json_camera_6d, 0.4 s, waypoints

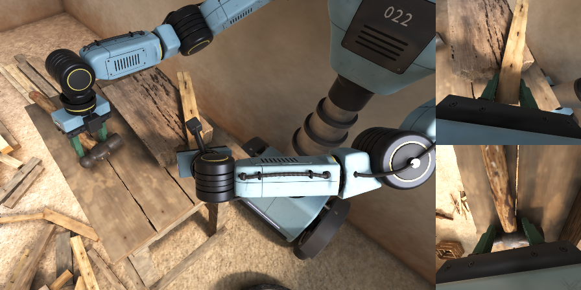R -323 -1 644, -16 69 70, 58 -51 63, 56. L -51 15 628, -22 -19 96, 97 -11 20, 39. Camera 1314, 10 -59 -80
{"right": {"position": [-0.323, -0.001, 0.644], "rotation": [-0.800, -0.506, 0.321, 0.579, -0.513, 0.634], "gripper": 0.056}, "left": {"position": [-0.051, 0.015, 0.628], "rotation": [-0.068, -0.975, -0.210, 0.973, -0.111, 0.202], "gripper": 0.039}}

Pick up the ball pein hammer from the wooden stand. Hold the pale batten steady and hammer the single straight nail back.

{"right": {"position": [-0.319, -0.010, 0.635], "rotation": [-0.788, -0.528, 0.318, 0.602, -0.548, 0.581], "gripper": 0.078}, "left": {"position": [-0.051, 0.015, 0.627], "rotation": [-0.067, -0.975, -0.214, 0.973, -0.111, 0.202], "gripper": 0.030}}
